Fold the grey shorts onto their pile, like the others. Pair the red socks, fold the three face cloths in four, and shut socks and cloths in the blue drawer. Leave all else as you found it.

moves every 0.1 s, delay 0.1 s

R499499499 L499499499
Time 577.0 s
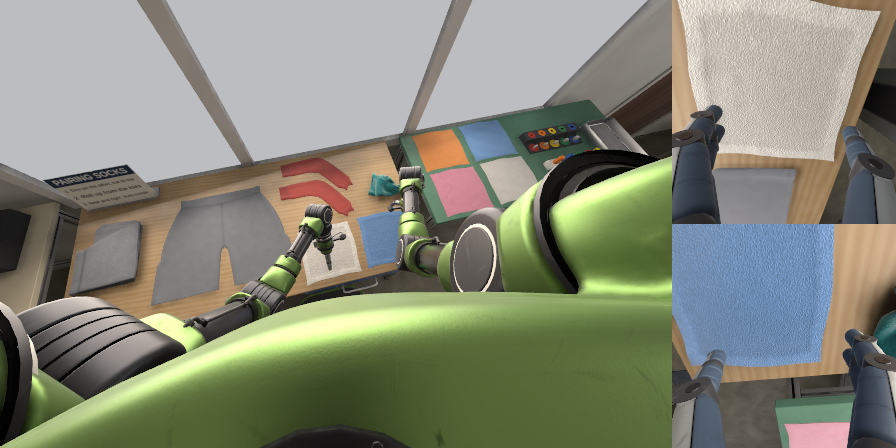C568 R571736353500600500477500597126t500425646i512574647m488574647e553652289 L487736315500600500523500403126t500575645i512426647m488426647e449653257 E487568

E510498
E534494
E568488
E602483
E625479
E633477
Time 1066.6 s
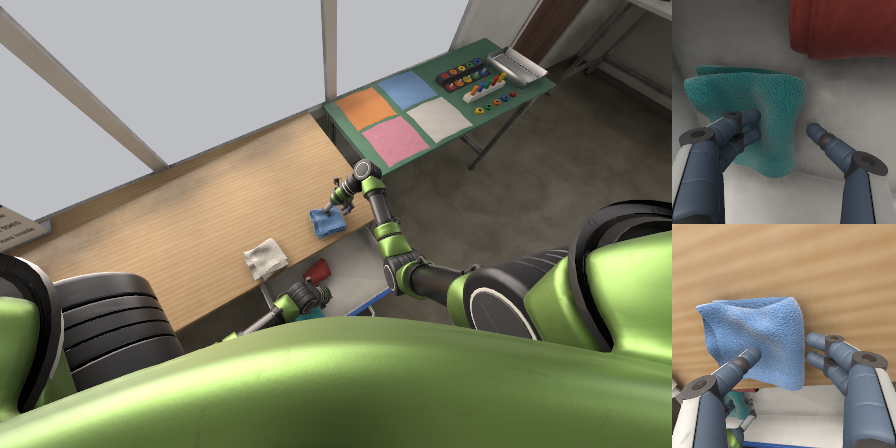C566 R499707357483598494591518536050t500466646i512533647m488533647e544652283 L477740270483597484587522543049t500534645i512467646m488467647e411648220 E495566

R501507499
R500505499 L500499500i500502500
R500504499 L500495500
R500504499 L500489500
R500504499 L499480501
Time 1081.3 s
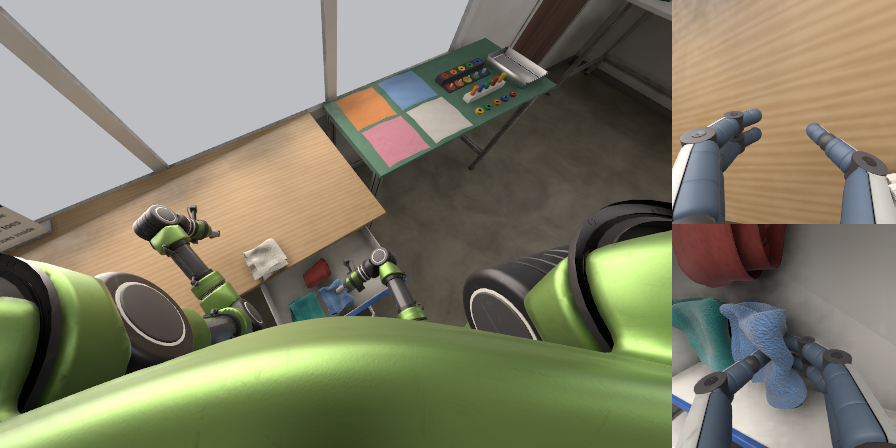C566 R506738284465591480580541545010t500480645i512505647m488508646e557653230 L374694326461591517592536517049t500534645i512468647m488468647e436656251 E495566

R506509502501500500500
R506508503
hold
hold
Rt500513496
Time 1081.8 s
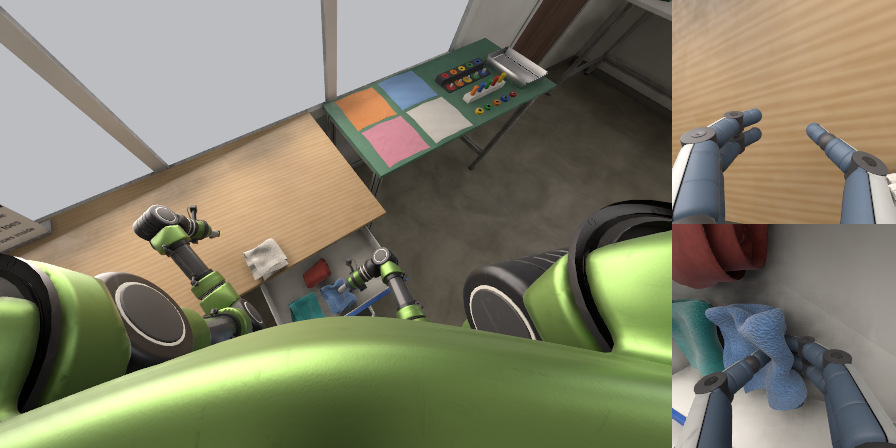C566 R507741286465591480580541545010t500480645i512505647m488508646e556653232 L374694326461591517592536517049t500534645i512468647m488468647e436656251 E495566

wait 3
R502500500503500496500t500511497i500493496m500493497
R503499501505500492500t500501499i500507499m500506499
R505499502506500489500t500490500i500522500m500519500
R505499502506500490500t500486501m500521500
R505499502505500492500t500486501i500521500m500520500
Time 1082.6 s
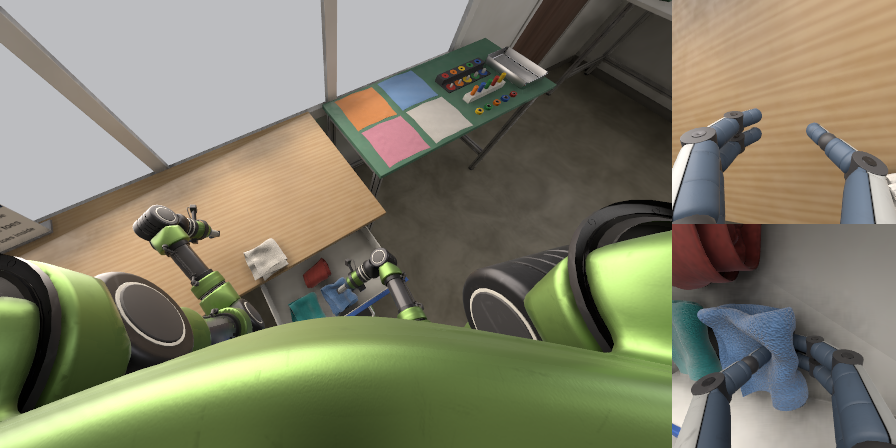C566 R509741286474595485583530547033t500472645i512522647m488524647e558653229 L374694326461591517592536517049t500534645i512468647m488468647e436656251 E495566

R504499501503500494500t500492501i500512500m500511500
R504499502502500496500t500498500m500504500
R504500502502500497500i500502500
R504500501502500497500
R504500501
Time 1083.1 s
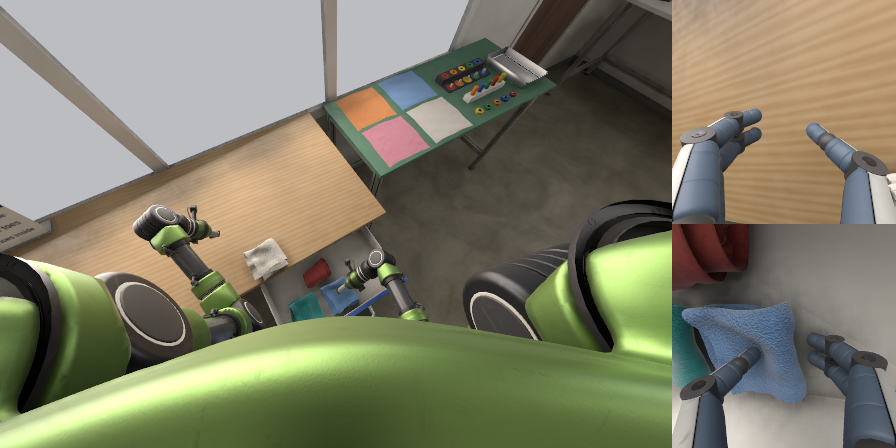C566 R511741287480597489585523548051t500465646i512533647m488534647e560652228 L374694326461591517592536517049t500534645i512468647m488468647e436656251 E495566

R503500501501500498500
R503500501
R502500500501500499500
R501499500
R500495500
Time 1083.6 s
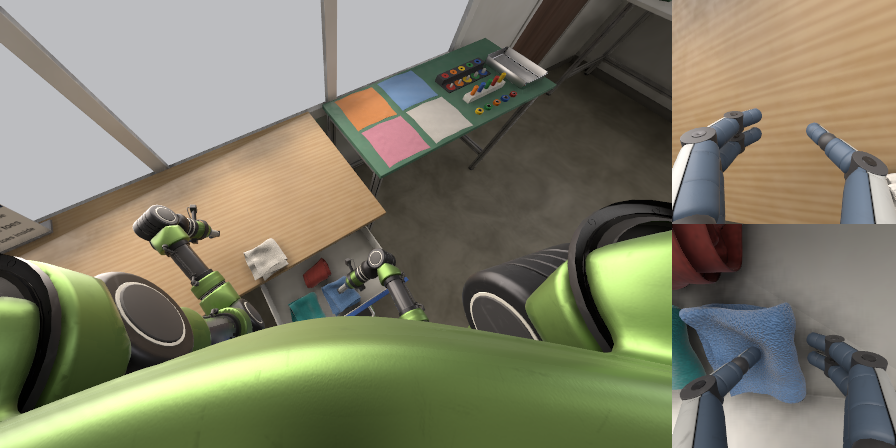C566 R512741288482598490585521548051t500466646i512533647m488534647e560652228 L374694326461591517592536517049t500534645i512468647m488468647e436656251 E495566

R500489500
R499480501
R497472501
R493463502
R490458503
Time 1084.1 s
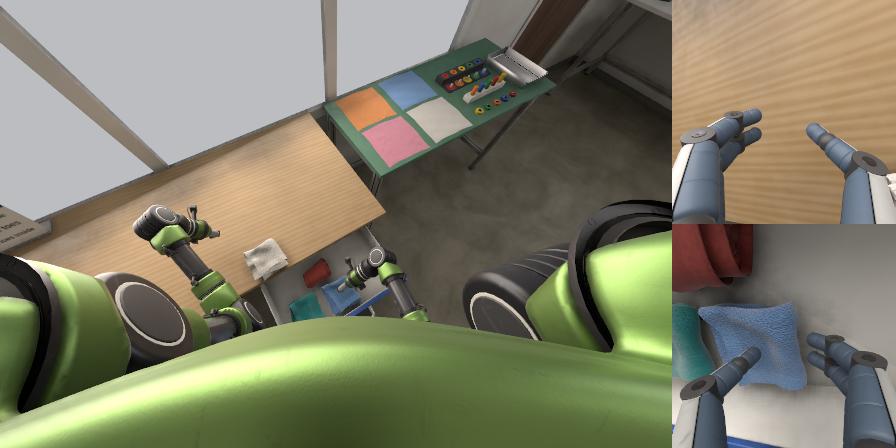C566 R511733289482598490585520548051t500466646i512533647m488534647e561651226 L374694326461591517592536517049t500534645i512468647m488468647e436656251 E495566

R492466503
hold
hold
hold
hold
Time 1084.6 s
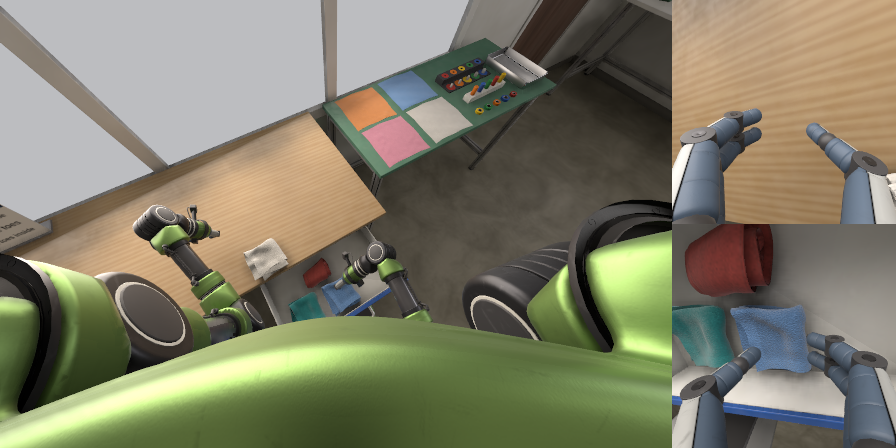C566 R508724289482598490585520548051t500466646i512533647m488534647e562651225 L374694326461591517592536517049t500534645i512468647m488468647e436656251 E495566

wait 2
R502492495503493500500t500508500i500491500m500491500 L510500498500498499500m500499500
R503484491506487501500t500512500i500488500m500488500 L520500497499496498500
R505477488508481501500t500512500i500488500m500488500 L529500496498494497500
R505476486509479501500t500503499i500497499m500497499 L532500496498493496500
R506480485509479500500t500507498i500494498m500494498 L531500496498493496500
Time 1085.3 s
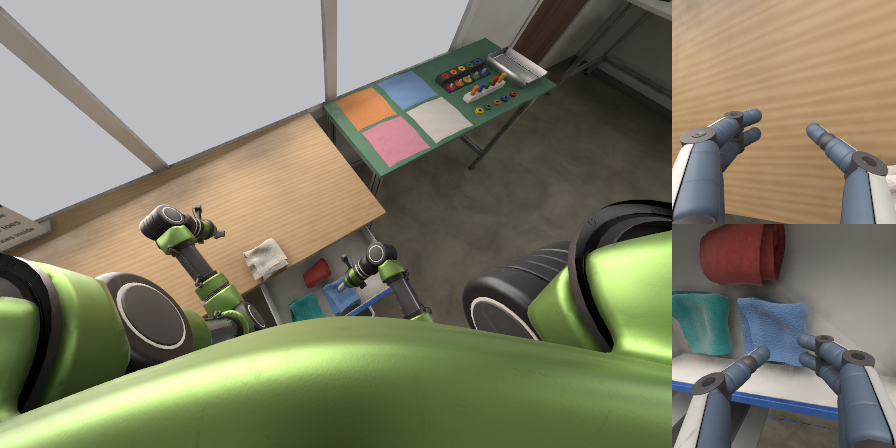C566 R509720287483598494577518561028t500477646i512522647m488522647e564650223 L380694326462592514592534520049t500534645i512468647m488467647e438656250 E495566

R505486482509479499500t500502500i500498500m500498500 L531501496498493496500
R505491481509480498500t500507499i500495499m500495499 L531501496498493496500
R505495480510480497500t500509497i500493498m500493498 L531500496499493496500
R505497479510480497500t500500501i500499500m500500501 L531501496499493496500
R506498479510480497500t500496502i500502502 L531500496498493496500
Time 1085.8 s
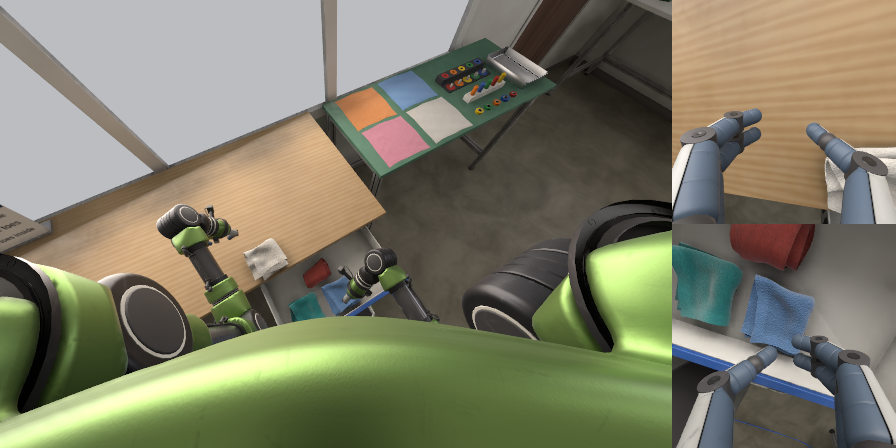C566 R512715279486599503555505584013t500485643i512515645m488516645e573647219 L394694324467594508591530530049t500534645i512468647m488467647e442656244 E495566

R506498479510480497500i500504502 L531501496498493496500
R506498479510480496500 L531501496498493496500
R505498479510480496500 L531502496498493496500
R505498479510480496500 L530502496498493496500
R505498479510480497500 L531503496498493496500
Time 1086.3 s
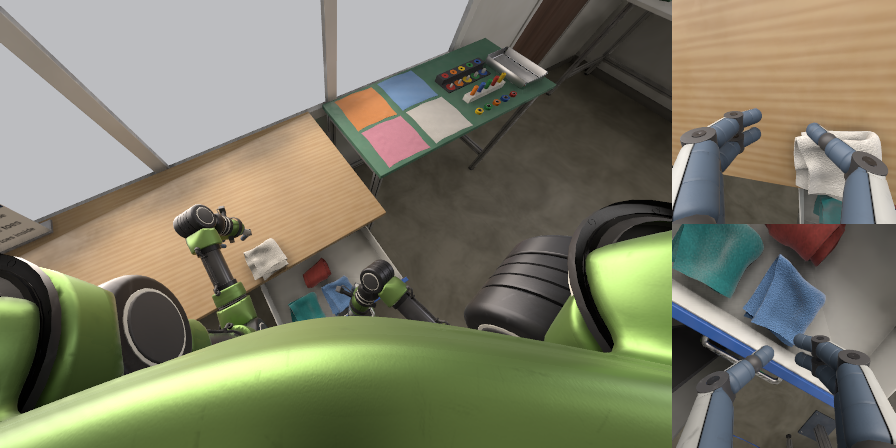C566 R513714272488598513532491594022t500480646i512519647m488519647e583644220 L405695323471596502589526537049t500534645i512468647m488467647e444656241 E495566

R505499479510480497500 L530503497499493496500
R505500479508479497500 L530504497499493496500
R505502480507479497500 L530505496498493496500
R505504480505478496500 L530505496498494496500
R504506480505478496500 L530505496498494496500
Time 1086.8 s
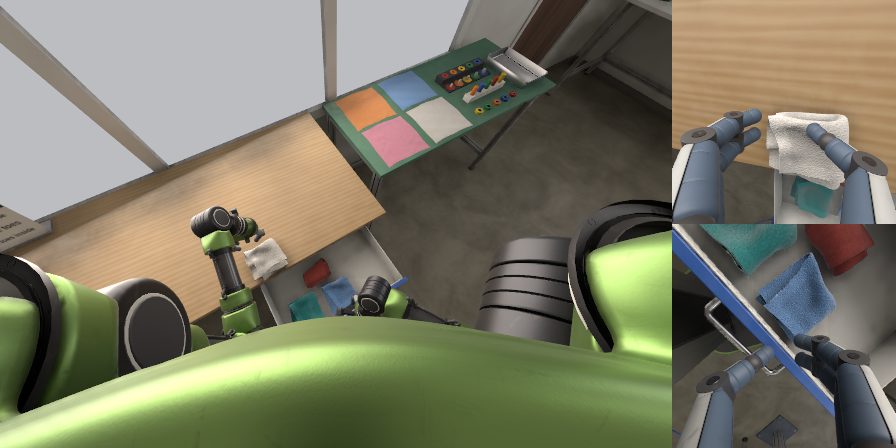C566 R515714264488597522503479598022t500480646i512519647m488519647e597641230 L417697321476597497586523545049t500534645i512468647m488467647e445656236 E495566

R504506479504478496500 L530505496499493496500
R504506480505478496500 L530504496499493496500
R504506480504478496500 L530504496498493496500
R504506480505478496500 L530504496498493496500
R504506479504479496500 L530505496498493496500
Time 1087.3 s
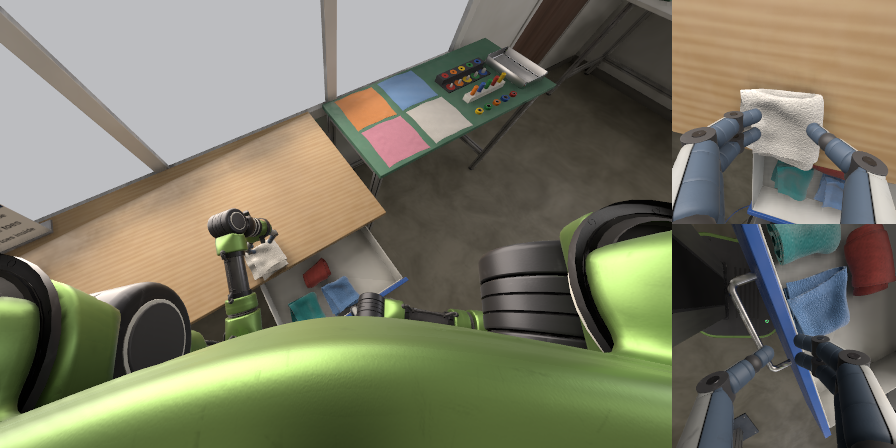C566 R517717256486596524469472591022t500480646i512519647m488519647e603641250 L431699320482598492582520553049t500534645i512468647m488467647e444655232 E495566

R504505480504480496500 L528505496499494496500
R503504486503485497500 L520503497499496497500
R501502492
L504500499500499499500
hold
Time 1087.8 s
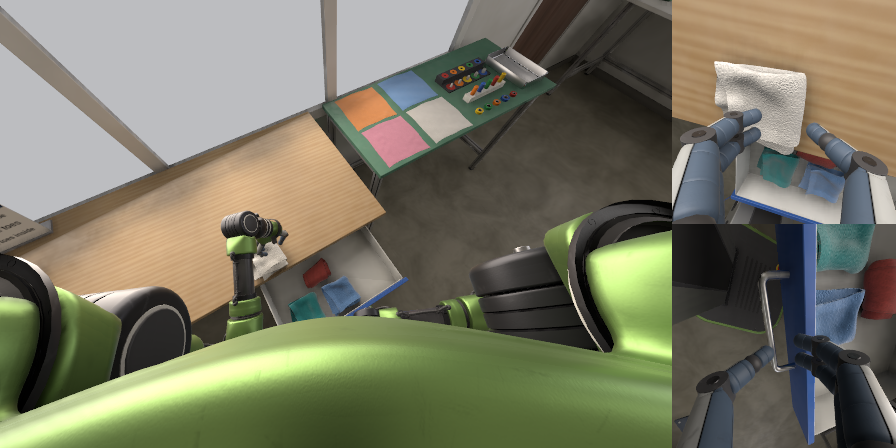C566 R518718251485595525451470582022t500480646i512519647m488519647e602641261 L439700319485598490580518557049t500534645i512468647m488467647e443655230 E495566

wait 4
R499500500
hold
hold
hold
L499509499
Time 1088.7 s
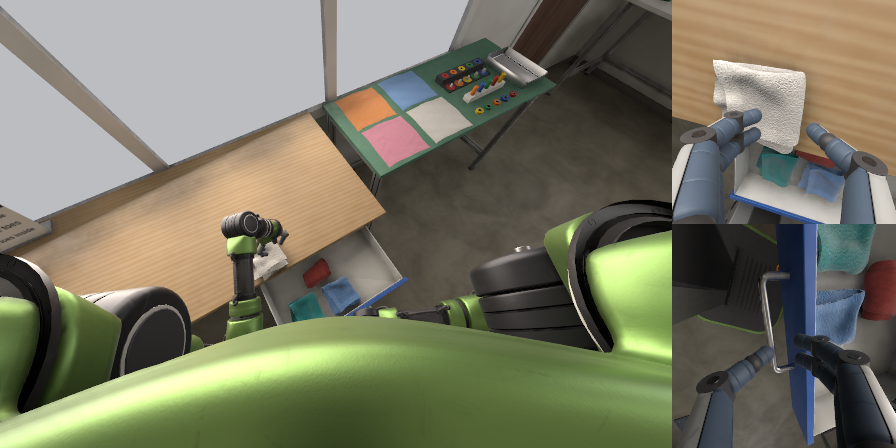C566 R518718251485596525451470582022t500480646i512519647m488519647e601642261 L439700319486598490580517558049t500534645i512468647m488467647e443655230 E495566

L499517499
L500525498
L500526499
L500522499
L500516499
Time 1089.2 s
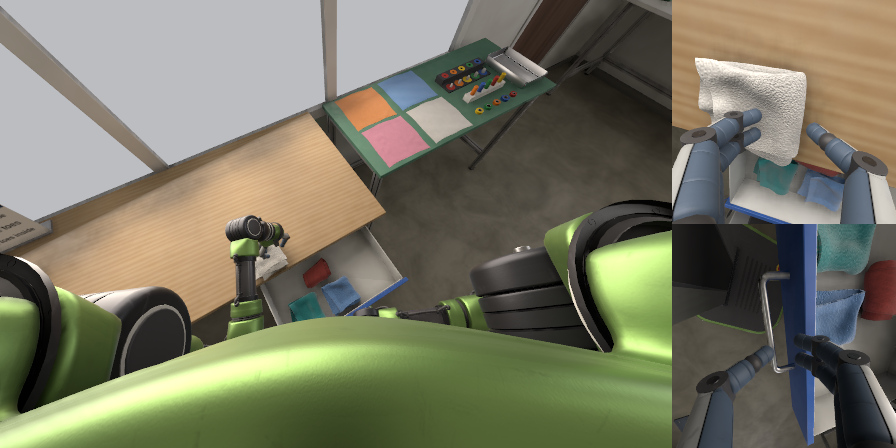C566 R518718251485596525451470582022t500480646i512519647m488519647e601642261 L439707318486598490580518558049t500534645i512468647m488467647e443655229 E495566

L500511499
L500508499
L500505499
Li500499500
hold
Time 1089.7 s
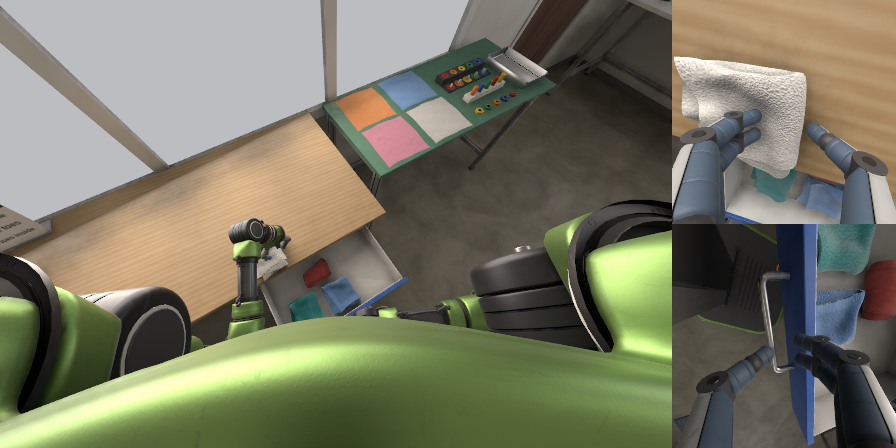C566 R518718251485596525451470582022t500480646i512519647m488519647e601642261 L439712318486598490580518558049t500534645i512467646m488467647e443655228 E495566

hold
L499501499
hold
L499502499
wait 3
L499502499
hold
Li500498500
Li500498501
L500502499t500501501m500499501
hold
hold
Lm500499500
Lt500502500
hold
L499502499t500496500i500504500m500504500
L497502498499500501500t500495500i500505500m500505500
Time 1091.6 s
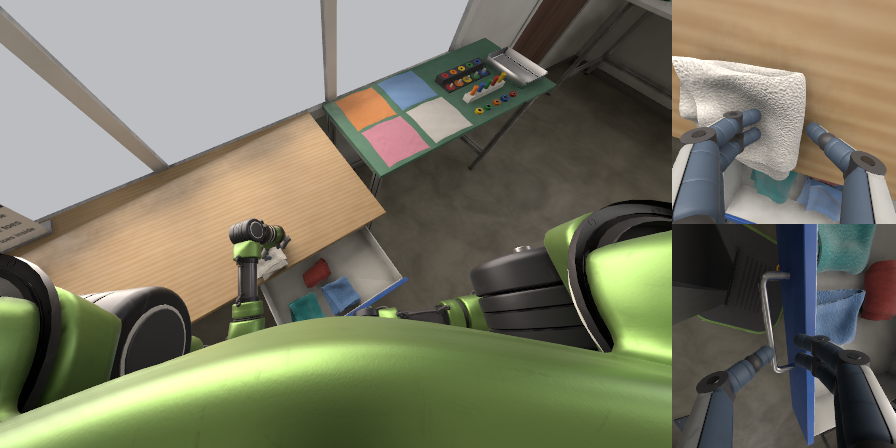C566 R518718251485596525451470582022t500480646i512519647m488519647e601642261 L439712318486598490580518558049t500533646i512467647m488467647e443655228 E495566

L496502497498500502500t500495500i500505500
L495502496497500503500t500495500i500505500m500505500
L495502496497500504500t500495500i500505500m500505500
L495501496496500505500t500495500i500505500m500505500
L496501496496500505500t500495500i500505500m500505500
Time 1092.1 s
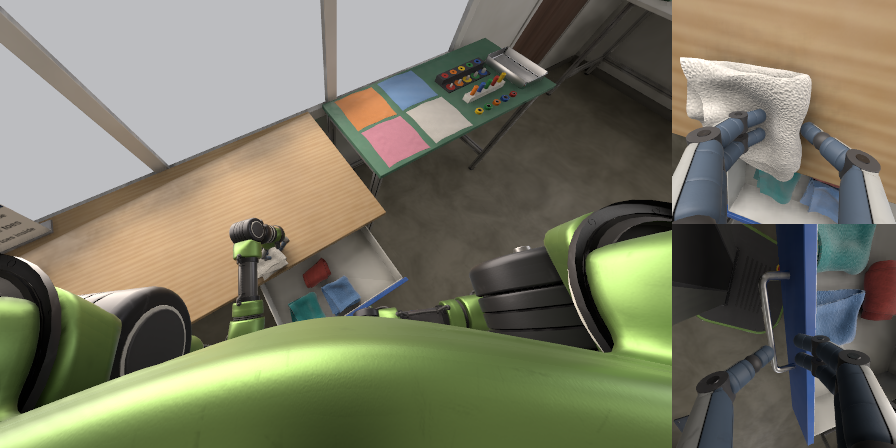C566 R518718251485596525451470582022t500480646i512519647m488519647e601642261 L437712317482597487579522557034t500526646i512474647m488474646e443655229 E495566

L496501496496500505500t500495500i500505500m500504500
L496501497496500505500t500495500i500505500m500504500
L496502497496500506500t500495500i500504500m500504500
L497502497495500507500t500495500i500504501m500504501
L497501497495500507500t500494500i500504501m500504501
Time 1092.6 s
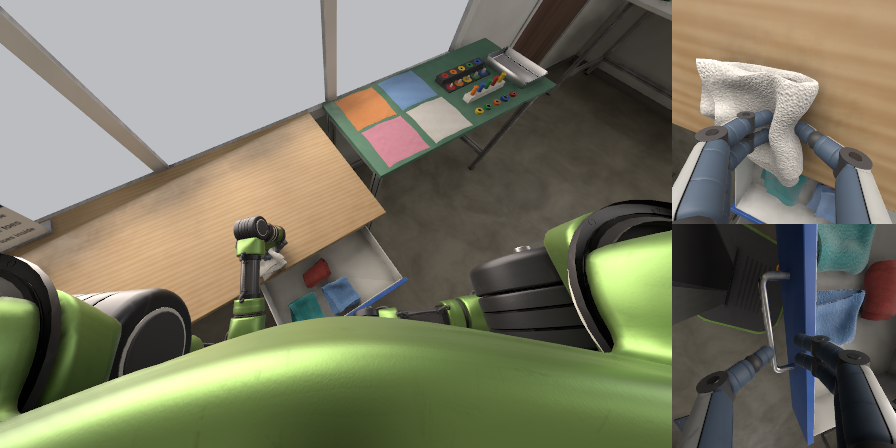C566 R518718251485596525451470582022t500480646i512519647m488519647e601642261 L436712316475595482577531556022t500519646i512481646m488480646e442655231 E495566

L498501498495500506500t500494500i500505500m500505500
Lt500494499i500507499m500506499
L498502499t500499499i500508499m500507499
L499502499499500501500
L499502499i500504499m500506499
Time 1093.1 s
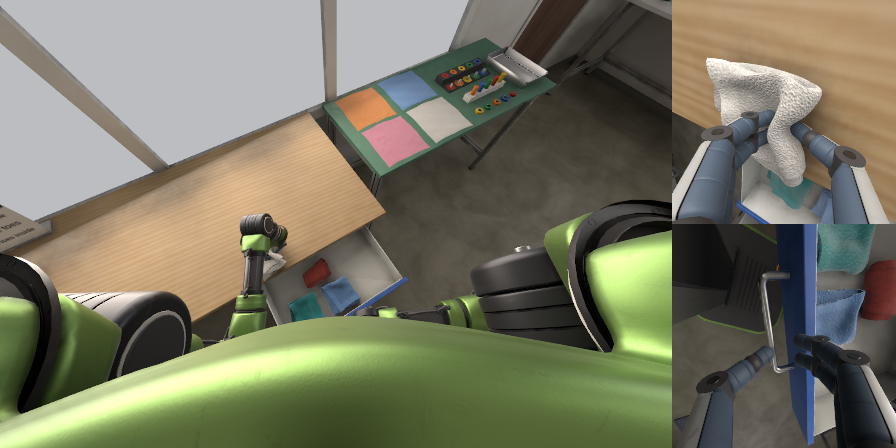C566 R518718251485596525451470582022t500480646i512519647m488519647e601642261 L435712316469592477575539554015t500516646i512484648m488484647e441656233 E495566

L499502499i500502499m500506500
Lm500507499
Lm500507499
L499503499t500497499i500505498m500505498
Lt500492497i500508497m500508496
Lt500488495i500512496m500512495
Lt500487495i500512496m500513495
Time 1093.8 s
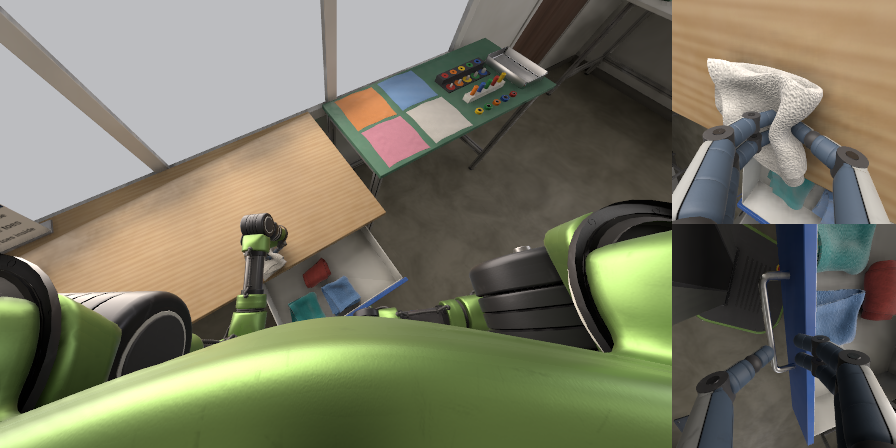C566 R518718251485596525451470582022t500480646i512519647m488519647e601642261 L435712316468592477574540554012t500515645i512485647m488487647e441656233 E495566

hold
hold
hold
L499496499
L498492498
L497488498
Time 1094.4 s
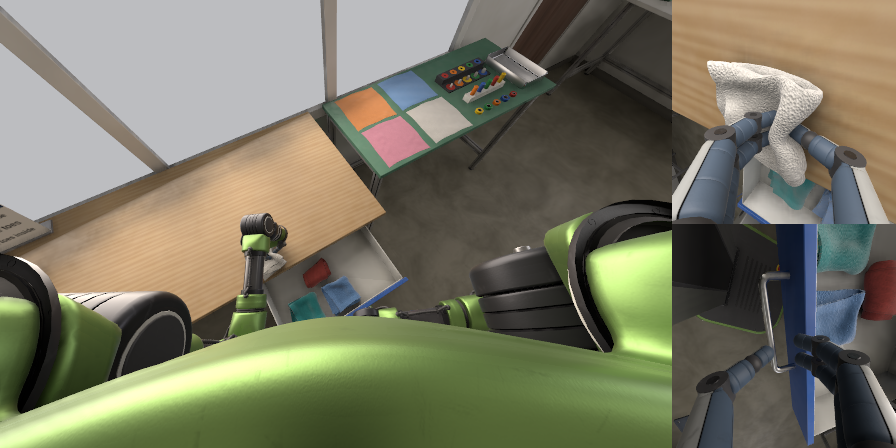C566 R518718251485596525451470582022t500480646i512519647m488519647e601642261 L435712316468592477574540554008t500512644i512487646m488488647e441656233 E495566

L496485497m500511496
L494479496
L491474493
L489470491
L488468490
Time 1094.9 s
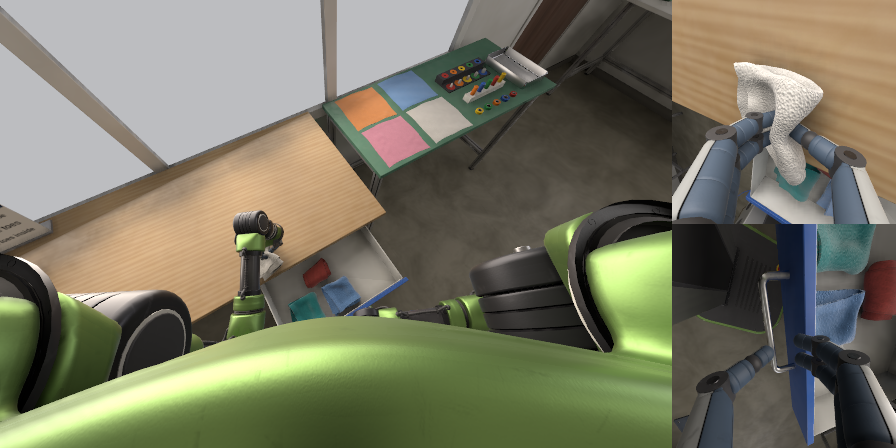C566 R518718251485596525451470582022t500480646i512519647m488519647e601642261 L433704314468592477575539554007t500512644i512488646m488489647e442655232 E495566

L488468489
L488469488
L488470488
L490470487
L504470486499505502500
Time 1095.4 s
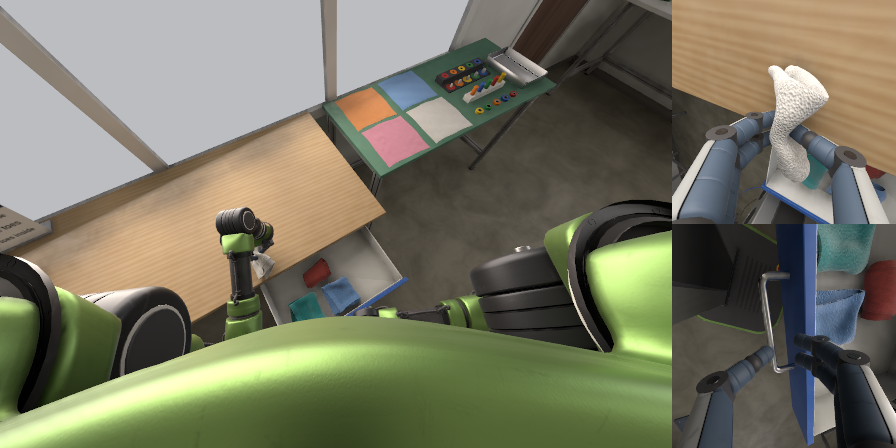C566 R518718251485596525451470582022t500480646i512519647m488519647e601642261 L428692310468592477575539554007t500512644i512488646m488489647e443655230 E495566

L521470485498510503500
L536476487498516504500
L543484490498519503500
L546492493499520502500
L546497495499521501500
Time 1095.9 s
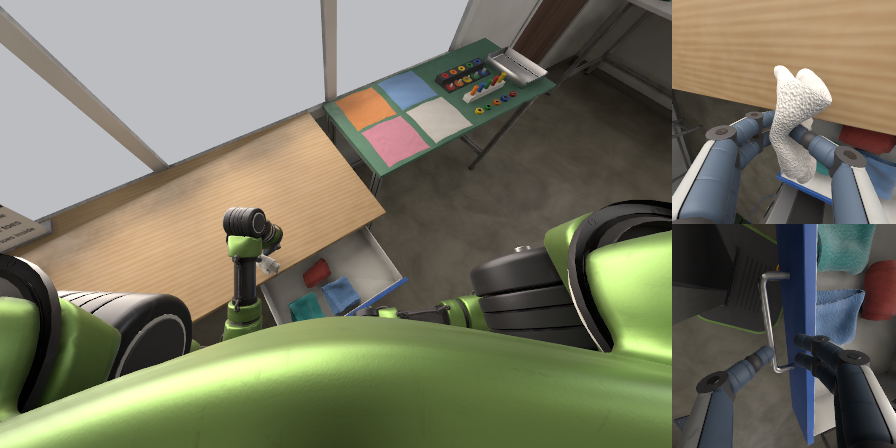C566 R518718251485596525451470582022t500480646i512519647m488519647e601642261 L440682305460590482582544537007t500512644i512488646m488489647e439655228 E495566

L546500496500521500500
L546501496500522500500
L546501497500522500500
L546501497499522500500
L546501497499522500500
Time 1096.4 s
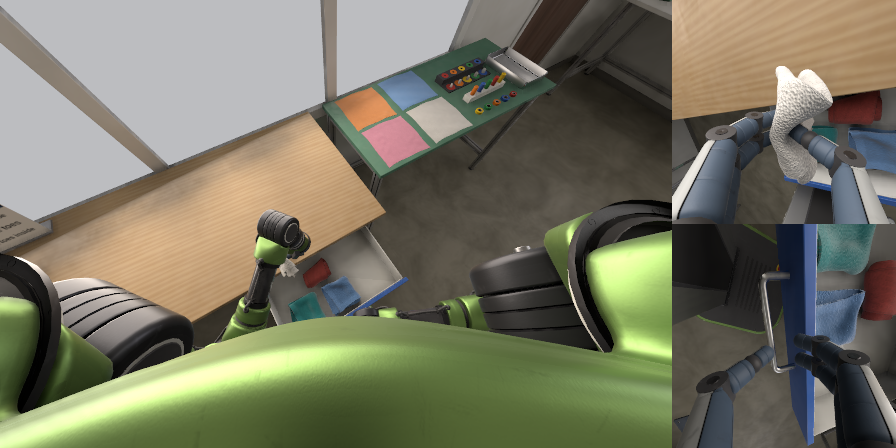C566 R518718251485596525451470582022t500480646i512519647m488519647e601642261 L458682304455589495589545511007t500512644i512488646m488489647e435655231 E495566

L546501496499522500500
L546501497500522500500
L545502497500522501500
L543503501500521500500
L542505504500521500500
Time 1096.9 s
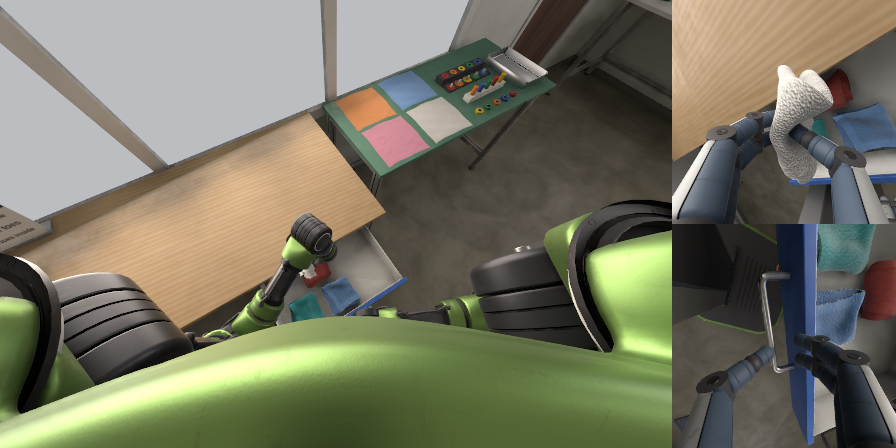C566 R518718251485596525451470582022t500480646i512519647m488519647e601642261 L477682303455589509587546483007t500512644i512488646m488489647e436656239 E495566

L541506508499521499500
L540507510499522500500
L540507511500522500500
L540507511500522499500
L540507511500522499500
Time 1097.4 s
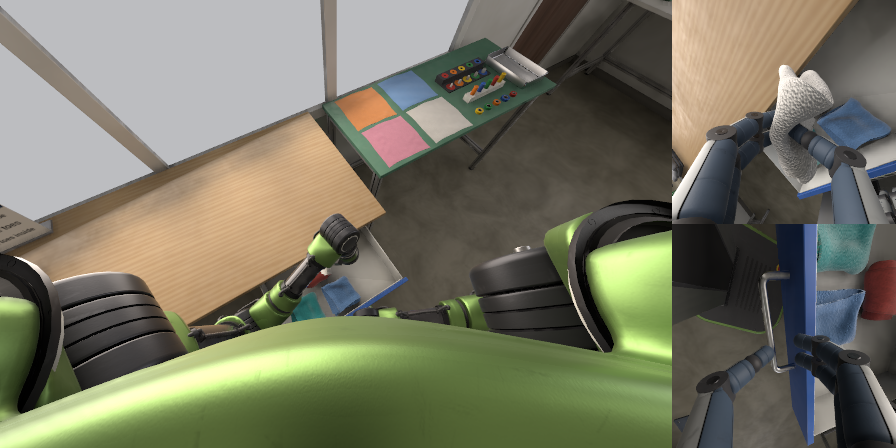C566 R518718251485596525451470582022t500480646i512519647m488519647e601642261 L493685307459589522578546458007t500512644i512488646m488489647e443656247 E495566

L539507511500522499500
L539507511500522499500
L539508511500522499500
L537513514499522499500
L535519517499522499500
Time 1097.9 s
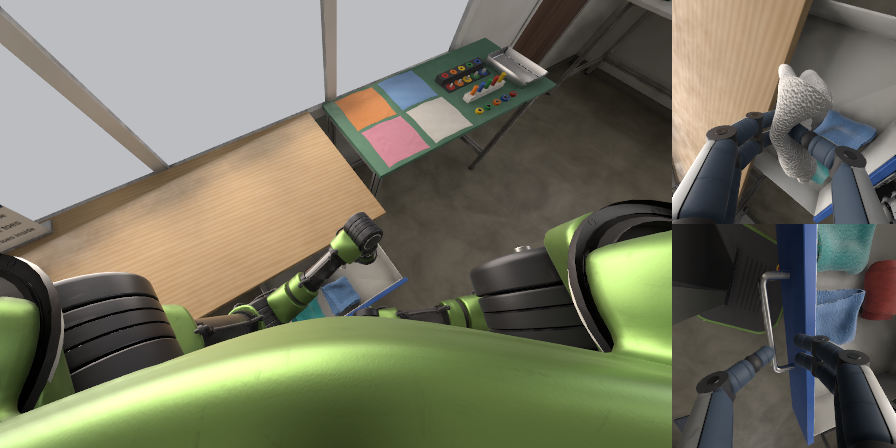C566 R518718251485596525451470582022t500480646i512519647m488519647e601642261 L510689313468589533562546436006t500512644i512488646m488489647e452655254 E495566

L531527521498521498500
L527531522498520498500
L518524517498514498500
hold
hold
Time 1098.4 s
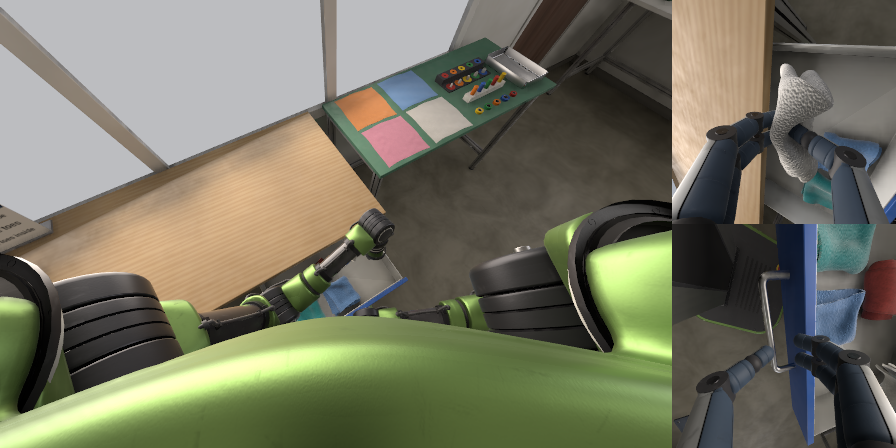C566 R518718251485596525451470582022t500480646i512519647m488519647e601642261 L520698320477590537546543422006t500512644i512488646m488489647e458654259 E495566

L500500500500501499500
L499500499
hold
hold
hold
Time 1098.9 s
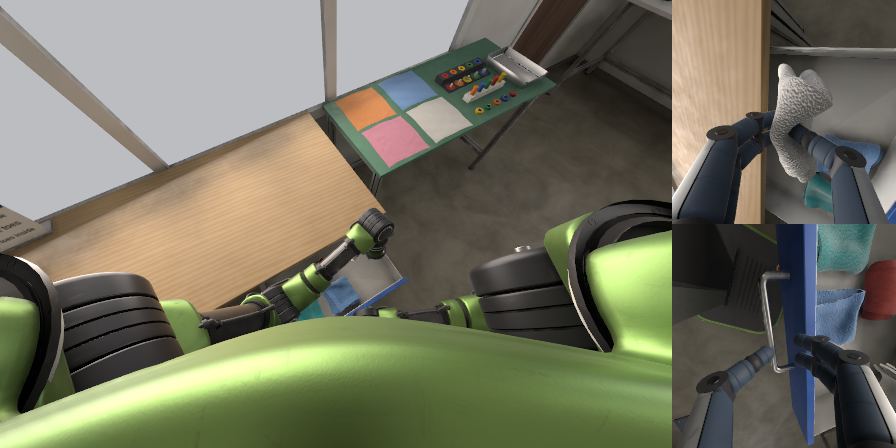C566 R518718251485596525451470582022t500480646i512519647m488519647e601642261 L520699320479591537545542422006t500513644i512488646m488489647e458654260 E495566

hold
L499499499
hold
L498499499
hold
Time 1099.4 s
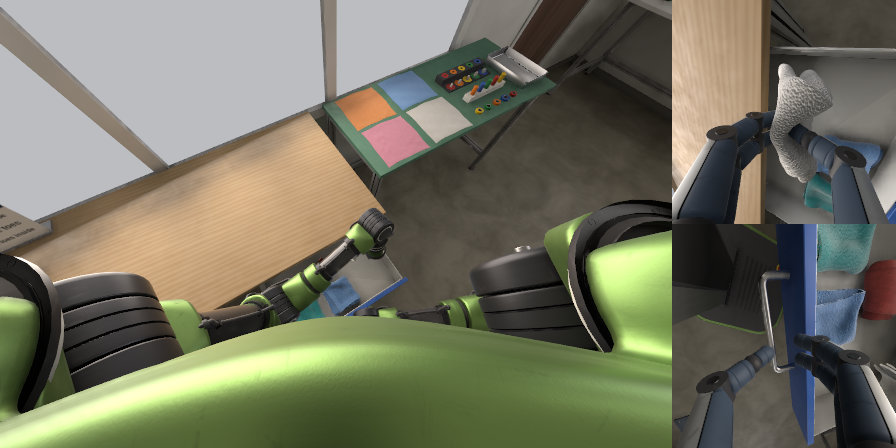C566 R518718251485596525451470582022t500480646i512519647m488519647e601642261 L520699320479591537545543422006t500513644i512488646m488489647e458654260 E495566

hold
hold
L497507504
L495515509
L493522513
L493524514500501500500
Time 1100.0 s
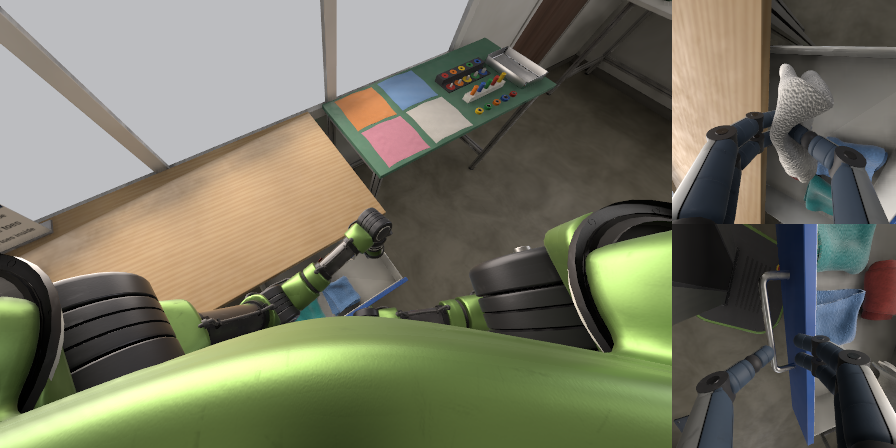C566 R518718251484596525451470582022t500480646i512519647m488519647e601642261 L519703323479591537545543422006t500513644i512488646m488489647e458654260 E495566

L493528513
L494530510499501499500
L497526503
L501519496499500499500
L504513490499500499500
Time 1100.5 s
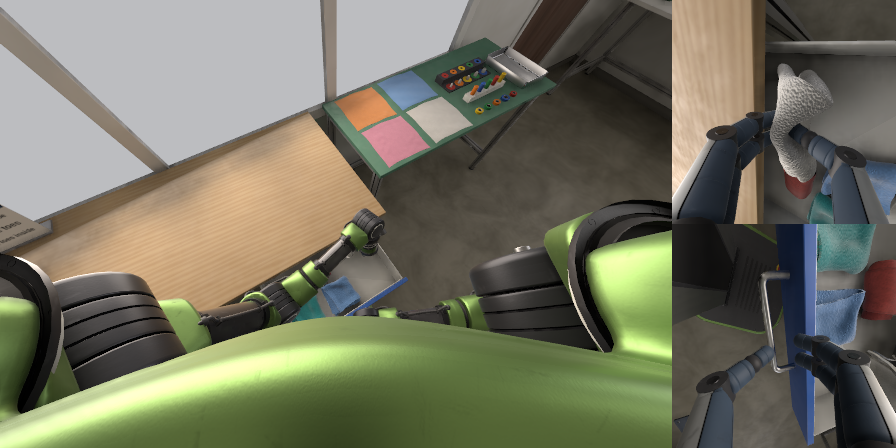C566 R518718251485596525451470582022t500480646i512519647m488519647e601642261 L517713326479591536545541421006t500513644i512488646m488489646e458653261 E495566

L506510487
L506509486499500499500
L506509487
L506510487
L506511488
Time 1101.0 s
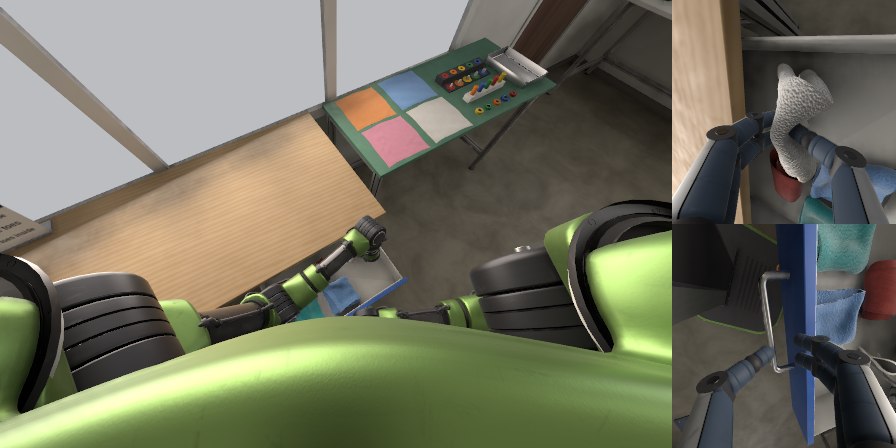C566 R518718251485596525451470582022t500480646i512519647m488519647e601642261 L520718322480592535546540421006t500513644i512488646m488490646e458654260 E495566

L506511488
L505512488
L505512488
L505513488
L505514489
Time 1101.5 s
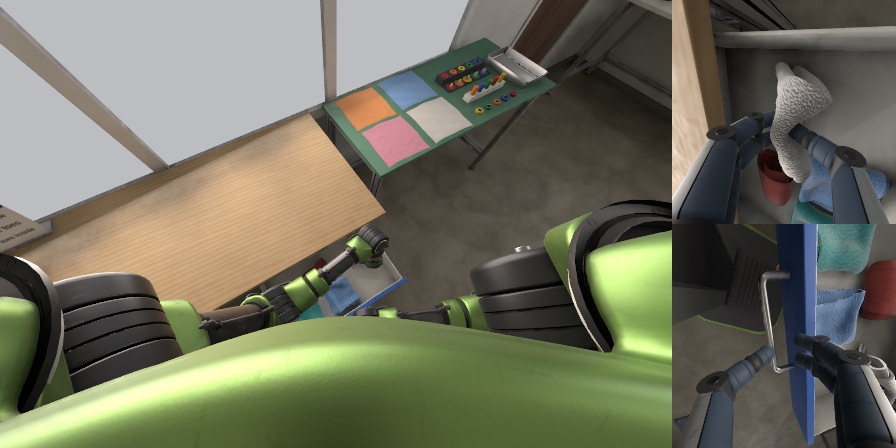C566 R518718251484596525451470582022t500480646i512519647m488519647e601642261 L522723317480592535546540421006t500513644i512488646m488490646e458654259 E495566

L505516490
L505518490
L505518491
L503513493
hold
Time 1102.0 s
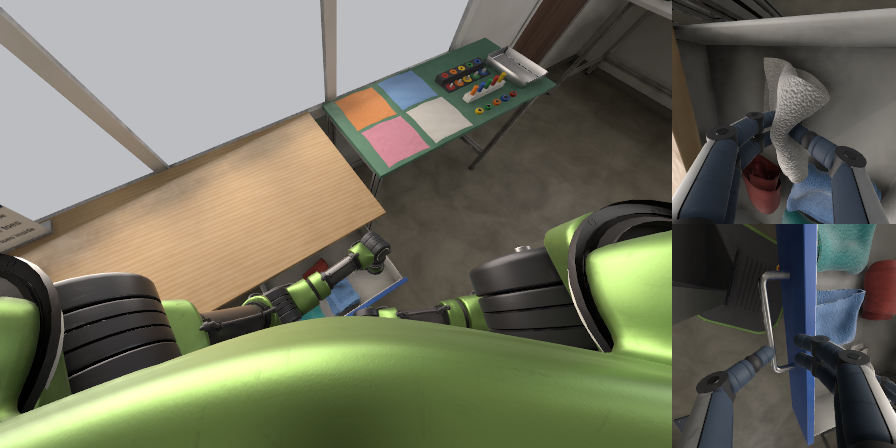C566 R518718251485596525451470582022t500480646i512519647m488519647e601642261 L525729313480592535546540421006t500513644i512488646m488490646e459654259 E495566

L500502498
hold
hold
hold
L501505496
L503510493499500500500
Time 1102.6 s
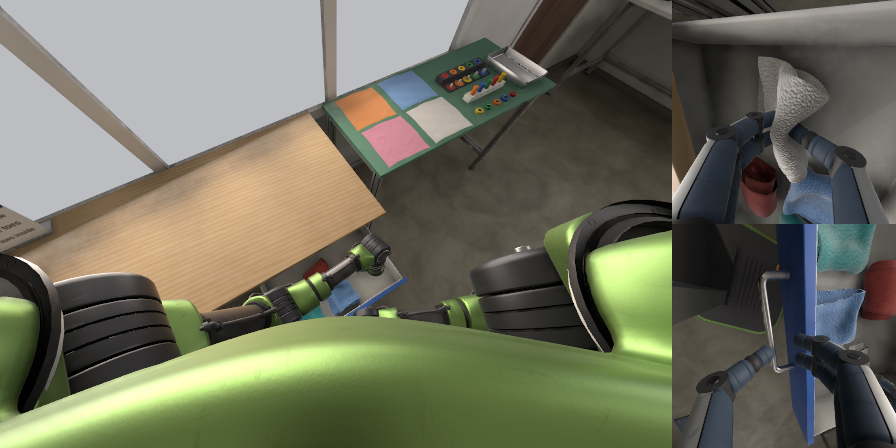C566 R518718251484596525451470582022t500480646i512519647m488519647e601642261 L525731313480592535546540421006t500513644i512488646m488490646e460654259 E495566

L504514490
L505515490
L504514489
L505512490
L504511490
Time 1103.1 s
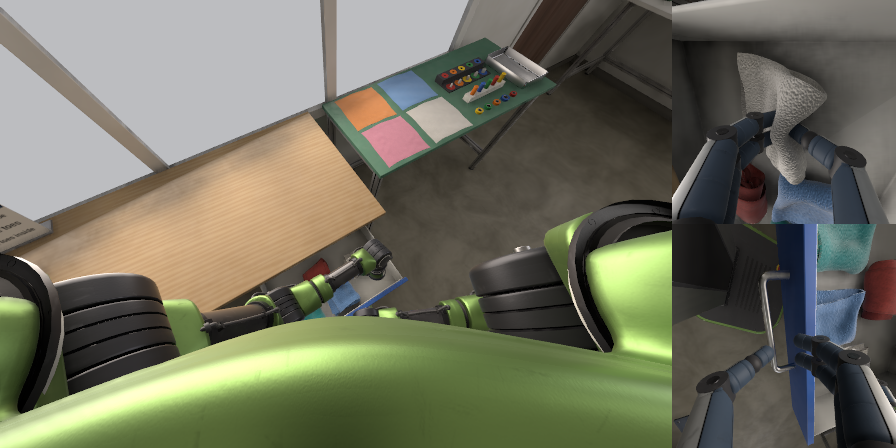C566 R518718251484596525451470582022t500480646i512519647m488519647e601642261 L527736309480592534546539420006t500513644i512489646m488490646e461653259 E495566

L504510490
L504508491
L504506492
L503505494
L502504494
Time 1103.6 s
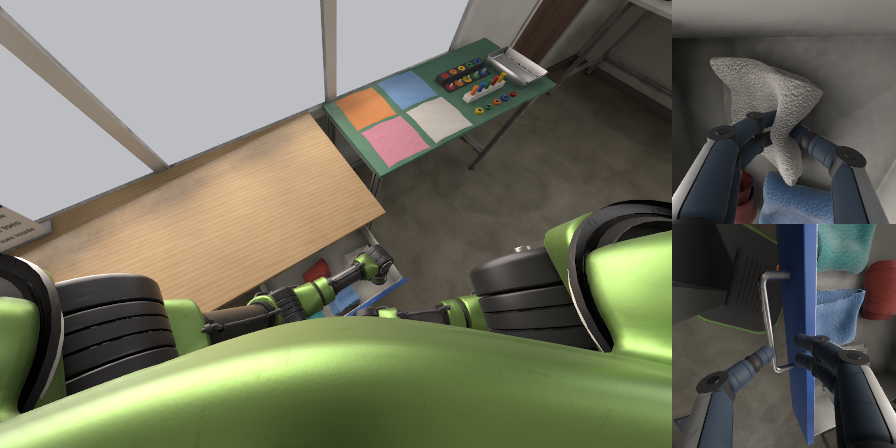C566 R518718251484596525451470582022t500480646i512519647m488519647e601642261 L529740306480592534546539420006t500513644i512489646m488490646e463653259 E495566

L501503496
hold
hold
hold
L500500498495500497500t500493497i500506497m500507497
L501499496491500494500t500503500i500496499m500496499
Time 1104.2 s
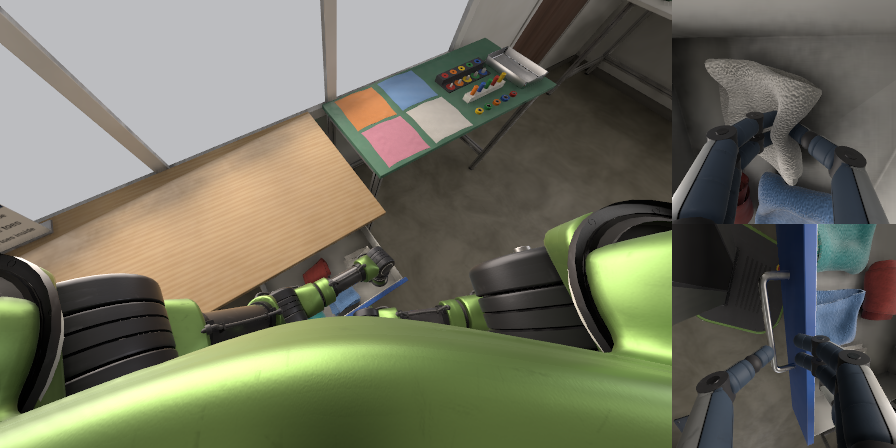C566 R518718251485596525451470582022t500480646i512519647m488519647e601642261 L530741305480592534546539420007t500513644i512489646m488489646e463653259 E495566

L502498495489500493500t500515501i500485500m500484500
L502498495489500494500t500518501i500482501m500481500
L501498495492500495500t500517501i500483501m500481500
L501498496494500496500t500508501m500486500
L501499496496500497500t500502500i500496500m500496500
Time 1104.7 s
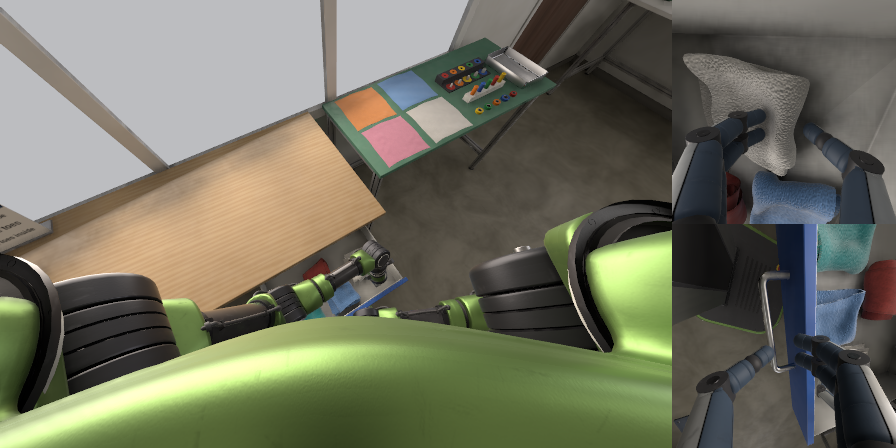C566 R518718251484596525451470582022t500480646i512519647m488519647e601642261 L531740303487597521548525416045t500532645i512470646m488470646e462653260 E495566

L501499496496500498500i500500501m500501500
L501500496497500498500i500501500
L501500496497500499500
hold
hold
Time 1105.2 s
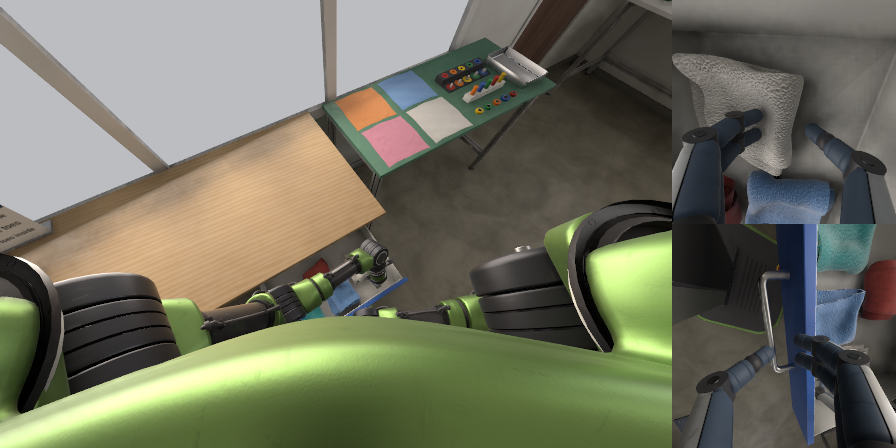C566 R518718251484596525451470582022t500480646i512519647m488519647e601642261 L532740301490598517549519415046t500532645i512469647m488468646e462653260 E495566

hold
L499499499
L499495500i500501500
L499489500
L497480501
L495472502501500500500
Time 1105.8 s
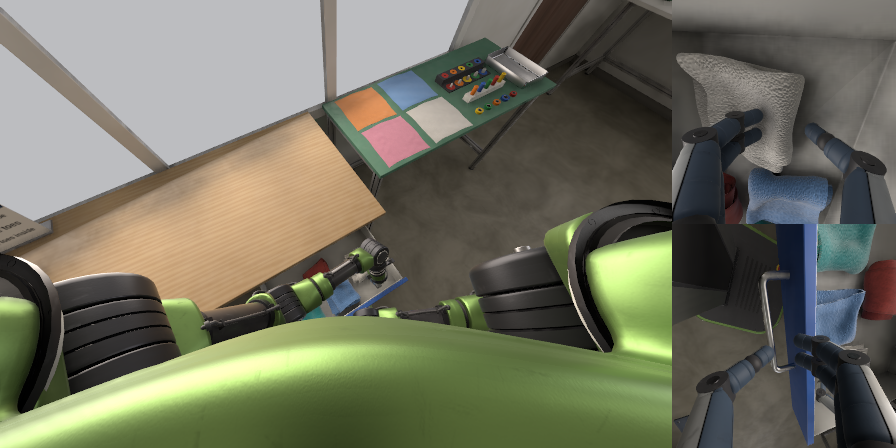C566 R518718251484596525451470582022t500480646i512519647m488519647e601642261 L532739301490598516549519415046t500532645i512469647m488468646e462653260 E495566

L491461504504500502500
L488456506508500504500
L490465505
L493480502505500503500
hold
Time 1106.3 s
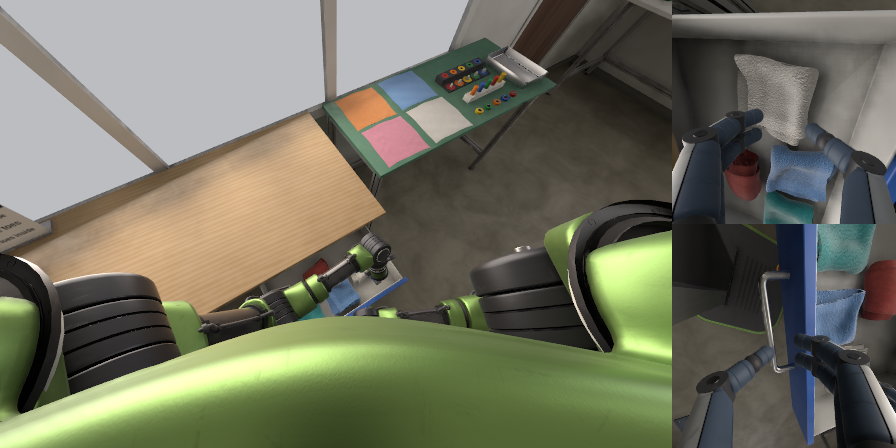C566 R518718251484596525451470582022t500480646i512519647m488519647e601642261 L528724304487596523548526416046t500532645i512469647m488468646e457654257 E495566

hold
hold
R499506498500500499500 L492491501502499500500
R499513497 L484482502503498501500
R499519497 L477475502505497501500
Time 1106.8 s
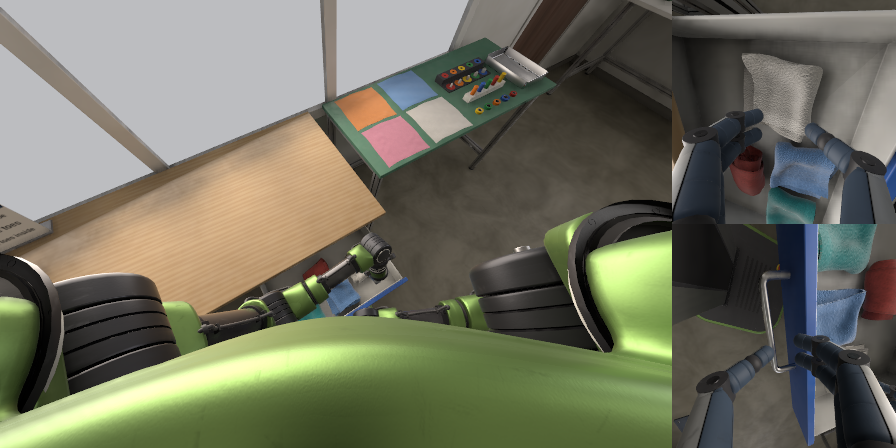C566 R518720250485596525451471582022t500480646i512519647m488519647e600642261 L526721304486596525548529417046t500532645i512469647m488468646e455655255 E495566

R499522497 L474473502505496501500
R499522497 L474473503506496501500
R500521496 L473473503506495502500
R500517497 L465477504506493503500
R500513498 L457480504506490504500
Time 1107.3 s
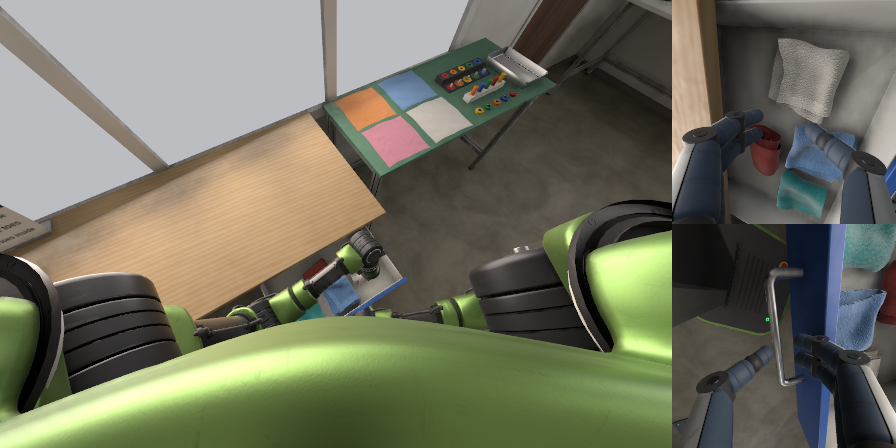C566 R518728249485596525451471582022t500480646i512519647m488519647e598643262 L517712305483594531552535422046t500532645i512469647m488468646e449656251 E495566

R499509499501501501500 L450483505505487504500
R499507499 L447483505505486504500
R499507499 L446484506506486504500
R500507500501500501500 L447484506506486504500
R499507500502500501500 L447484506506486504500
